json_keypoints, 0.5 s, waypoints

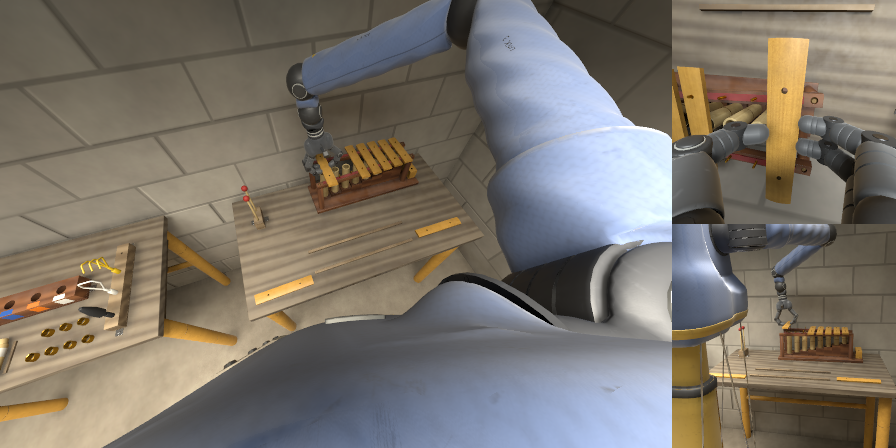R 805 -170 242, 1 -15 -99, -8 99 -15, 32, tips 0 -29 159, 15 26 159, -15 25 160. Base. Head -16 58. Camera 125 -24 928, 50 -14 -85, -28 -96 0
{"arm": {"points": [803.3, -152.6, 360.4, 806.7, -195.9, 245.6, 802.8, -144.4, 237.9], "thumb": [0.0, -29.2, 159.2], "index": [15.2, 25.5, 159.5], "middle": [-15.2, 25.5, 159.6]}, "base": [0.0, 0.0, 0.000], "head": [-0.279, 1.018]}

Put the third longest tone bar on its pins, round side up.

{"arm": {"points": [833.0, -249.9, 355.8, 836.3, -288.4, 240.6, 833.7, -251.5, 234.3], "thumb": [0.0, -16.9, 153.1], "index": [15.2, 18.0, 156.9], "middle": [-15.2, 18.0, 157.1]}}
